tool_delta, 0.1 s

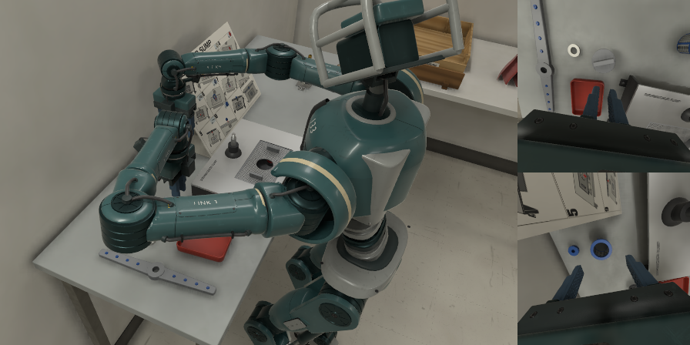R -194 764 965, 1 100 0, 92 -1 -39, 77. L -161 780 735, 0 100 1, 40 0 92, 17. Base. Camera 913, 4 69 72, 100 -6 0

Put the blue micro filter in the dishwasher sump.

R498496517500500500500 L500500500 B500500500
